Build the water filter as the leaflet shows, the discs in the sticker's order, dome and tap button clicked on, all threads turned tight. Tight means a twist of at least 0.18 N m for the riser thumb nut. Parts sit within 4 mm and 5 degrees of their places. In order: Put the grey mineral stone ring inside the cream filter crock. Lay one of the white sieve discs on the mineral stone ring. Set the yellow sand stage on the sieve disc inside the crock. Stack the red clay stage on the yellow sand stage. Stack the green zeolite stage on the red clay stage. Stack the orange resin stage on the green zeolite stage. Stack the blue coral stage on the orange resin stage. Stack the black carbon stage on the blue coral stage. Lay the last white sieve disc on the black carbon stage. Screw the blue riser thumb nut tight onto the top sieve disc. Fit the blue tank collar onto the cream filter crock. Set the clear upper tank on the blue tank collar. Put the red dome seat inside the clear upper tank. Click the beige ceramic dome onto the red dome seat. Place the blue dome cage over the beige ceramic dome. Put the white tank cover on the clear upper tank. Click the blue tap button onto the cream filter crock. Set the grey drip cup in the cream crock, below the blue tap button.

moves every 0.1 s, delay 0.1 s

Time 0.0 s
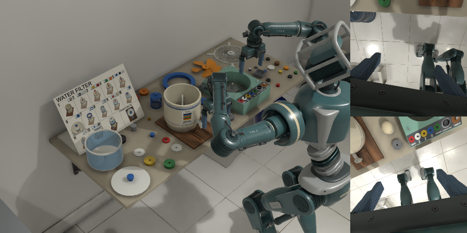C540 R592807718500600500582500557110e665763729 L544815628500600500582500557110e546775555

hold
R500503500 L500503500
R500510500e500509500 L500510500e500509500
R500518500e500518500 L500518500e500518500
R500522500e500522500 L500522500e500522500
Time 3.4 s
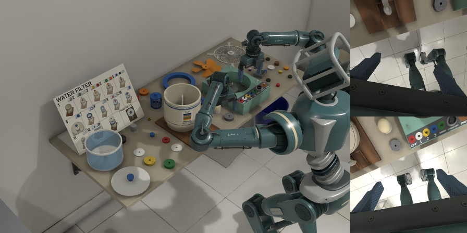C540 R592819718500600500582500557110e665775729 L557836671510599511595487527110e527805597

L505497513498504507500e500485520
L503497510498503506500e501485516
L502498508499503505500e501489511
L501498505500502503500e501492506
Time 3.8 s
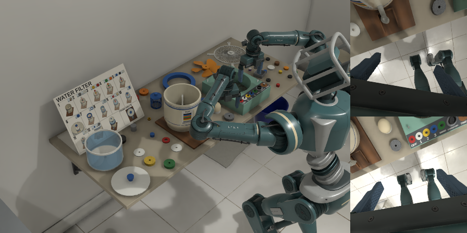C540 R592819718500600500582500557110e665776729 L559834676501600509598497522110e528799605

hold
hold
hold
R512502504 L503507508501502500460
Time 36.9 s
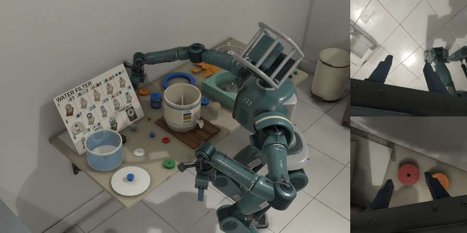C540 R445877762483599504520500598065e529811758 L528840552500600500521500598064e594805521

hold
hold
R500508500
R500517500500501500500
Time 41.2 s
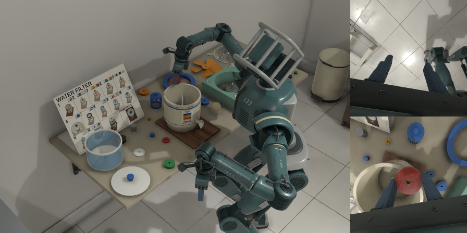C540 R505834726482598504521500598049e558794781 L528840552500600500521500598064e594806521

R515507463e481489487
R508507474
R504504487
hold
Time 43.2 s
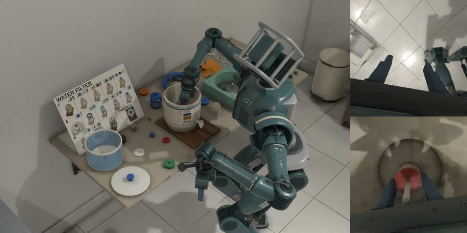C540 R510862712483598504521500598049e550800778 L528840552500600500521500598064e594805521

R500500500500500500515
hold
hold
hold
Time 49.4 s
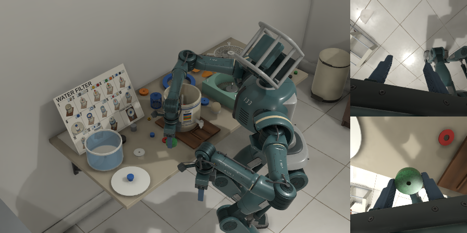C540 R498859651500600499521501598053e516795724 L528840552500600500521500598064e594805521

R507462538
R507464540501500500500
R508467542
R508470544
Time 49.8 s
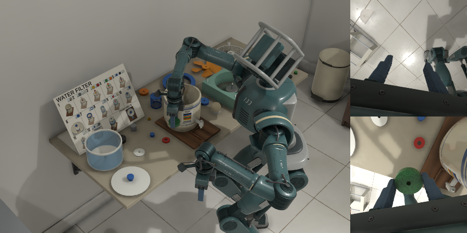C540 R501843668499600500521501598053e522788741 L528840552500600500521500598064e594805521

R508476548e523491541
R508481550
R509489551
R509496552
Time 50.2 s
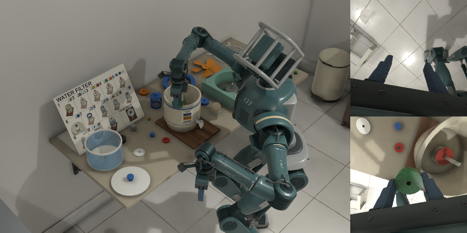C540 R505835687499600500521501598053e530786755 L528840552500600500521500598064e594805521

R510503551
R510508546
R508509535e526508524
R506507523
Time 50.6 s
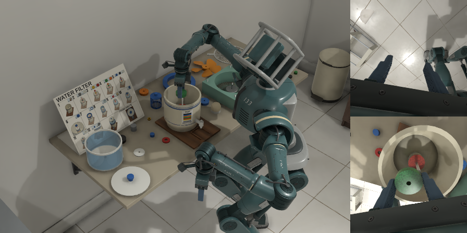C540 R509837708500600500521500598053e544791772 L528840552500600500521500598064e594805521

R503504511
hold
hold
hold
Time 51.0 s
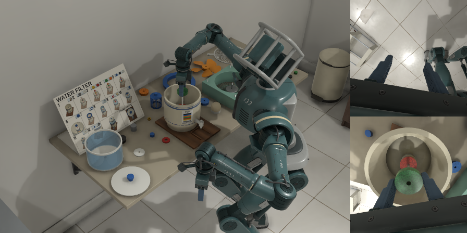C540 R510838712500600500521500598053e549792776 L528840552500600500521500598064e594805521

R500505500
R500510500
R500511500
R500511500
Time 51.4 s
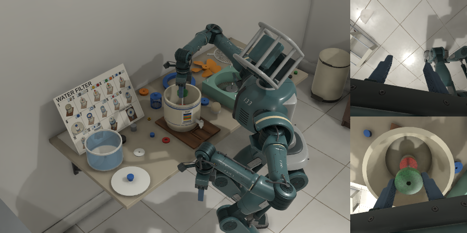C540 R510841712500600500521500598053e549794776 L528840552500600500521500598064e594805521

R500517500
R500525500
R501534500
R500536501
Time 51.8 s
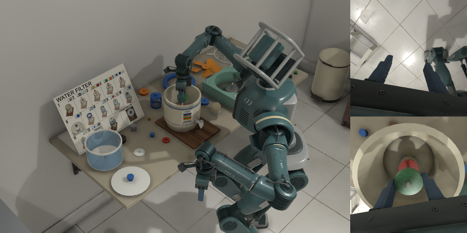C540 R510852712500600500521500598053e548798776 L528840552500600500521500598064e594806521

R500527501
R500518501
R500509500
hold
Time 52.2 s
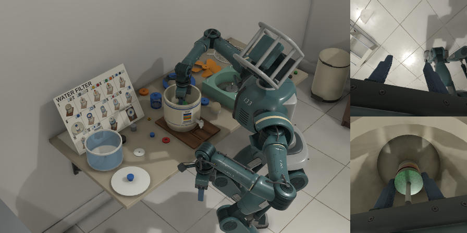C540 R510861712500600500521500598053e548801777 L528840552500600500521500598064e594805521

hold
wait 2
R500500501500500500511
hold
hold
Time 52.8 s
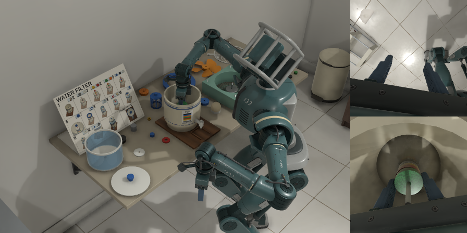C540 R510861712500600500521500598054e548801777 L528840552500600500521500598064e594805521

hold
R500498500
R500488500
R500475500e501489499
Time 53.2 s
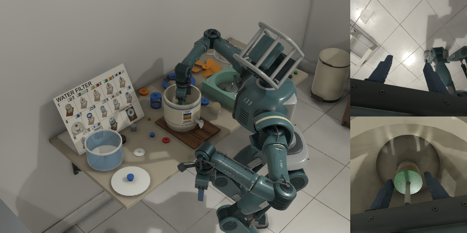C540 R510860712500600500521500598064e548800777 L528840552500600500521500598064e594805521

R500463500e502484499
R500456500
R499459501
R496467504
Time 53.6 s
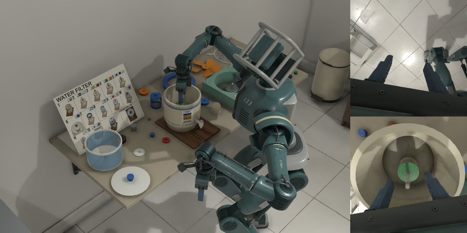C540 R510846712500600500521500598064e549795776 L528840552500600500521500598064e594806521

R488472514501502501500
R478477526501503502500
R470488535501504503500
R466501540501504503500
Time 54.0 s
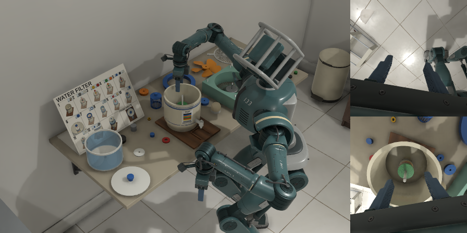C540 R503832720498600501524500597064e551793777 L528840552500600500521500598064e594806521

R466513540501504503500e506505505
R467520539501504503500
R468525538501504503500
R469529537502504503500
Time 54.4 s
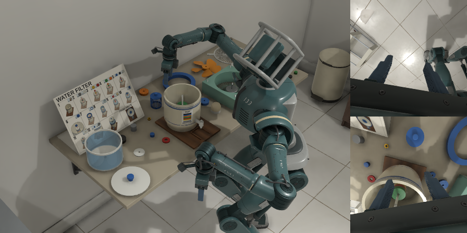C540 R491836736495600502529500596064e553795779 L528840552500600500521500598064e594805521

R469532535502504503500
R470533534501504503500
R471534533501504504500
R472536533501504504500
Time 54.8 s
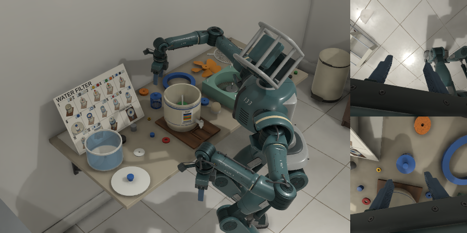C540 R478849751492600504535499594064e551799779 L528840552500600500521500598064e594805521

R472537533502504503500
R472537532502504503500
R474535530501504503500
R476533529501504503500
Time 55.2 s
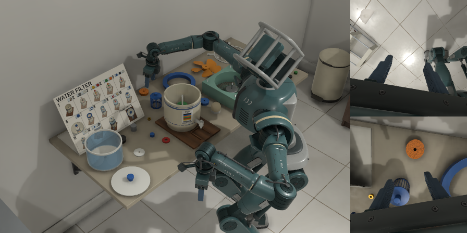C540 R465866768488599506541499591064e545806774 L528840552500600500521500598064e594805521

R481526523501503503500
R487517515
R493508507
R497503502
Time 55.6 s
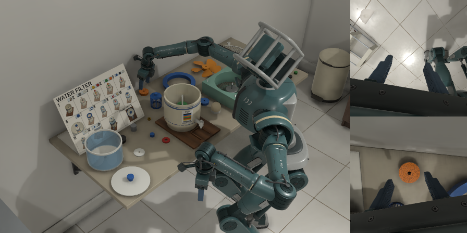C540 R458875776485599507545500589064e540809771 L528840552500600500521500598064e594805521

hold
hold
R501509499
R501518499500501501500
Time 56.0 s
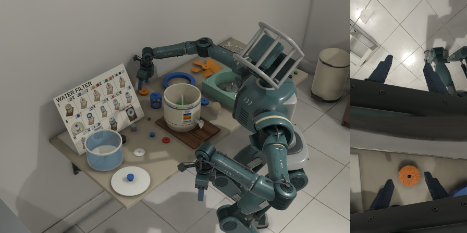C540 R457876777485599508545500590064e540810770 L528840552500600500521500598064e594805521

R501521499
R501519500500500500500
R500516500e495502496
R500512500e496501497
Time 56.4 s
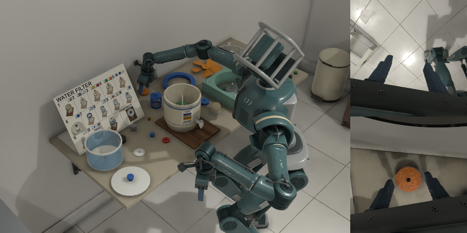C540 R458886777485598508545500589064e539813769 L528840552500600500521500598064e594805521

R500506500e499502499
hold
R500500500
R500499500500500500495
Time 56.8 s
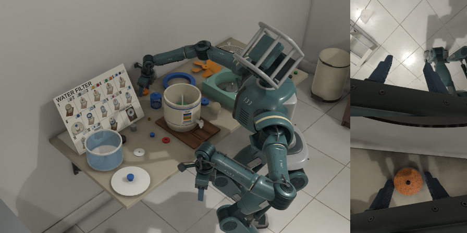C540 R458888777484598508545500589064e539813769 L528840552500600500521500598064e594805521

hold
R500500500500500500495
hold
R500500500500500500495
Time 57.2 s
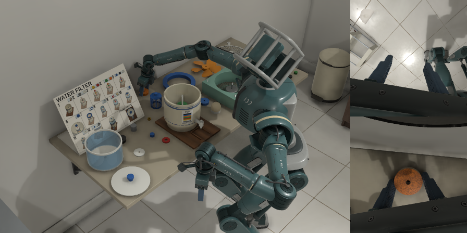C540 R458888777484598508545500589054e539813769 L528840552500600500521500598064e594805521

hold
R500500500500500500495
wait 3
R500487499500500500505
R502474498
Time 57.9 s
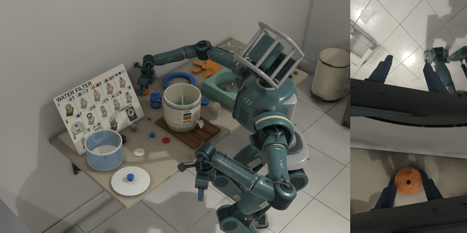C540 R458887776485598508545500589049e539813769 L528840552500600500521500598064e594805521

R508462491
R515456484
R521454478
R524456474
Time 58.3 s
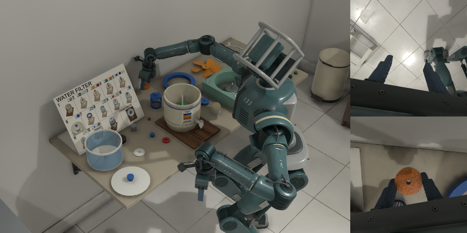C540 R462870772484598508545500589049e546805776 L528840552500600500521500598064e594805521

R525459471
R527461469
R528464468
R529466466
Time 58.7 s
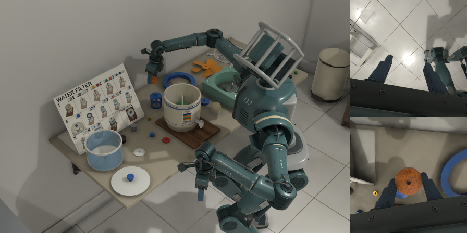C540 R473852759484598508545500589049e554800780 L528840552500600500521500598064e594805521

R530469463
R531472462
R532477460e503489500
R533481458
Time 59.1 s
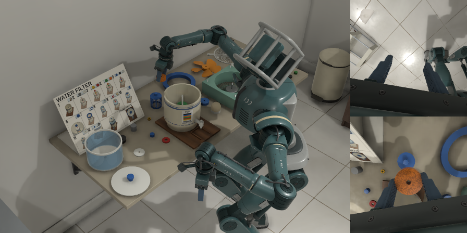C540 R486839743484598508545500589049e556796781 L528840552500600500521500598064e594805521

R534487456
R535494456
R533501457
R531506460
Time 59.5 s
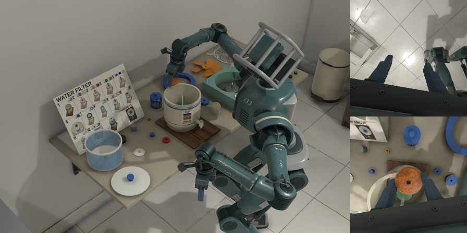C540 R499835727484598508545500589049e555794780 L528840552500600500521500598064e594805521

R524509468
R516508479
R508505489
hold
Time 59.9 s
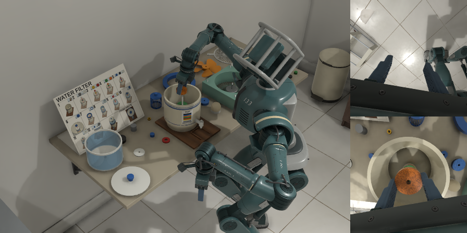C540 R510838713484598508545500589049e549792776 L528840552500600500521500598064e594805521

hold
hold
R500504499500500498500
R500507498500500496500e497498498
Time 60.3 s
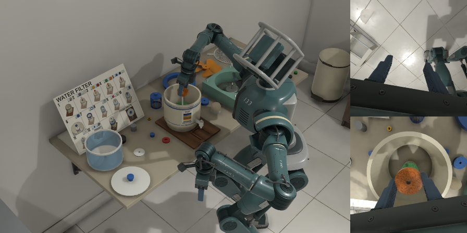C540 R510839712485599508545500589049e549793776 L528840552500600500521500598064e594805521

R500508498
R500508499
R500513500
R500520500499500500500
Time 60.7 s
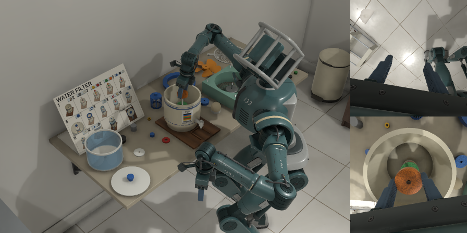C540 R510842712488599508545499589049e548792775 L528840552500600500521500598064e594805521

R500526500
R501535500
R501537500
R500520500
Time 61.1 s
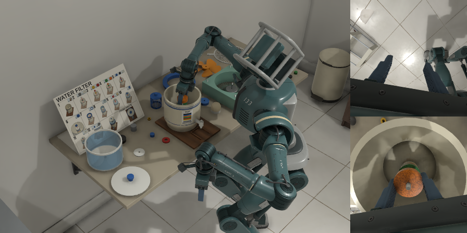C540 R510853712488599507545499589049e548796776 L528840552500600500521500598064e595805521

R501507500
R500502500
hold
hold
R500504500
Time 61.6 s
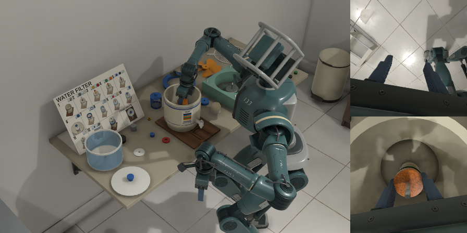C540 R510857712487599507545499589049e548799776 L528840552500600500521500598064e594805521

R500507500500500500515
R500505500
hold
hold
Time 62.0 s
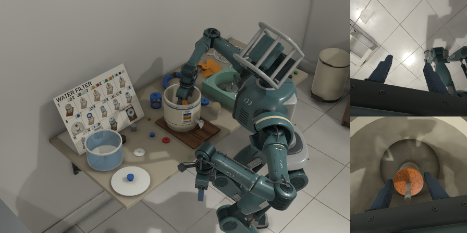C540 R510858712488599507545499589064e548799776 L528840552500600500521500598064e594805521

R500498500
R500489500
R500478500
R500465500e502483498
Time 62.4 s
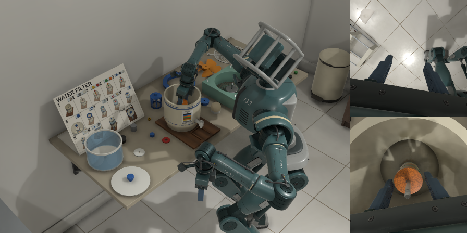C540 R510854712487599507545499589064e548798776 L528840552500600500521500598064e594805521

R499456500
R500453500
R500456500
R500466500
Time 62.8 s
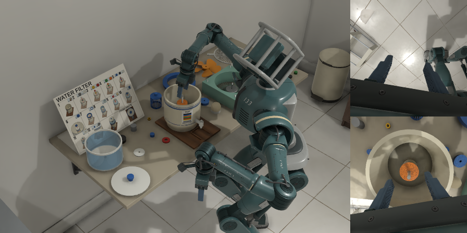C540 R510834712487599507545500589064e549790775 L528840552500600500521500598064e594805521

R500477500
R500488500
hold
hold
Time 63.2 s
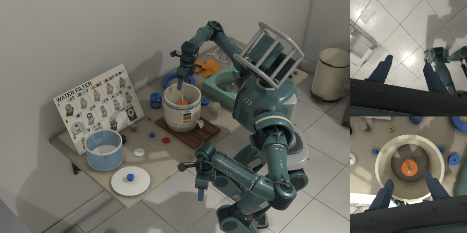C540 R510828712487599507545500589064e549788775 L528840552500600500521500598064e594805521

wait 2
B500500499
B499497491
B497492477
B495485461
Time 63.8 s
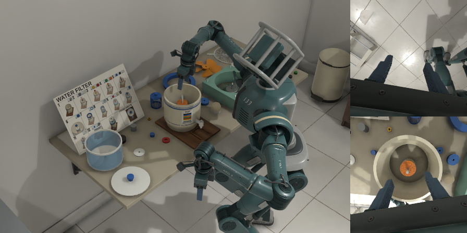C540 R512828714488599507547499588064e550788775 L527840554500600500522500597064e593805522

R500500501500500500500 B494481447
B493478437
B492476433
B491476433
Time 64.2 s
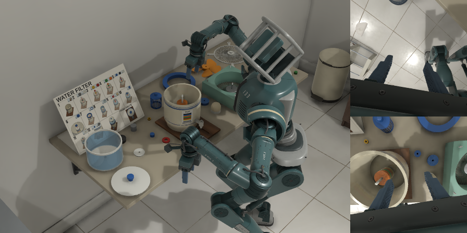C540 R528828741489599510563499578064e578788795 L512840582500600500541500591064e570805538

B492477437
R500500500 B494480445
B495485457
B497491473
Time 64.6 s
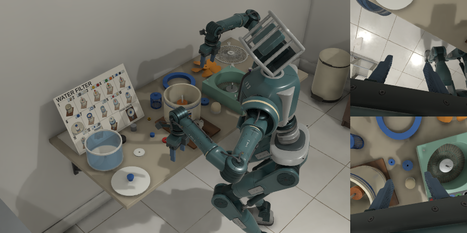C540 R546828763491599511575500566064e605788807 L503840608500600500556500583064e553805555

B499497489
hold
hold
hold
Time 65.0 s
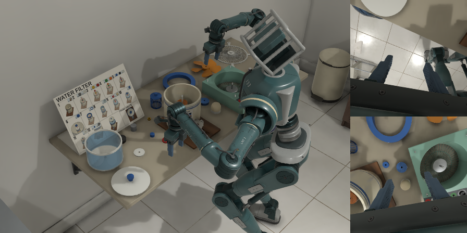C540 R548828765491599511576499565064e608788808 L502840611500600500557500582064e551805557

hold
hold
R498510496500503500500
R496521492500507500500
R494532488501510500500
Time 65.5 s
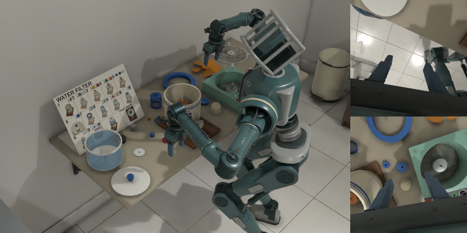C540 R548831764492599512578499562064e606789807 L502840611500600500557500582064e551805556

R492538486501512501500
R491543485500514501500
R490546486500515501500e477511494
R491547489500515501500
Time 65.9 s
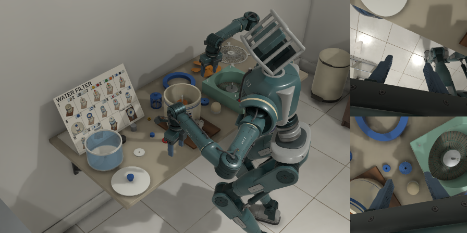C540 R544848758494599514589499546064e596794805 L502840611500600500557500582064e551805557

R492547492501514501500
R497545498501513501500
R501541503500512501500
R503531506500510501500
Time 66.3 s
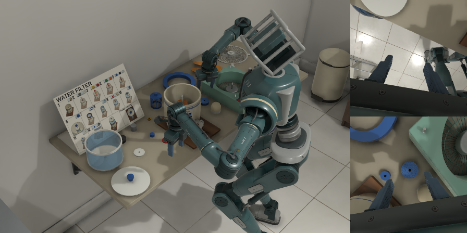C540 R541868756496598517596500526064e590802804 L502840611500600500557500582064e551806557

R504521506500507500500
R503510503
hold
hold
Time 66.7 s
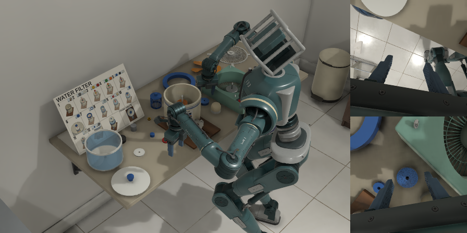C540 R543876758497598517598500518064e591805804 L502840611500600500557500582064e551806557

hold
hold
hold
R499499500
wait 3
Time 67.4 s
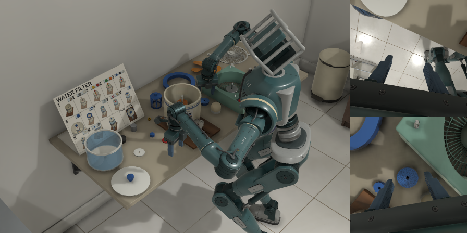C540 R543876757497599517598500518064e591805804 L502840611500600500557500582064e551806557

R498509497
R497518495
R498521496e492507496
R498519497e492505497
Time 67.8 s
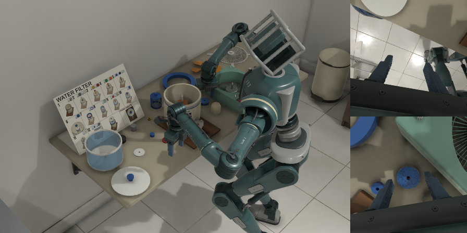C540 R542882756497598517598500518064e588807803 L502840611500600500557500582064e551806557

R499516498
R500512500
R500507500
hold
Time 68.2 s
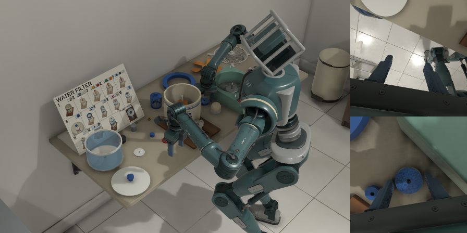C540 R541887756497598517598500518064e587809802 L502840611500600500557500582064e551806557

hold
R500500500500500500495
hold
R500500500500500500495
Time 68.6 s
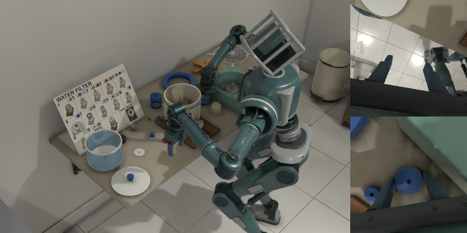C540 R541888756497598517598500518059e587809802 L502840611500600500557500582064e551806557

hold
R500499500500500500495
hold
R500500500500500500495
